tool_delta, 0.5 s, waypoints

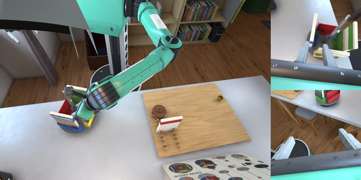R -623 533 775, 69 51 -52, -62 4 -78, 110. L -220 541 290, -66 74 13, 19 0 98, 32. Base. Camera 790, 3 80 59, 100 -3 0

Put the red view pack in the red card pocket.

R500500500500500500500 L355543382513509488500 B500500500
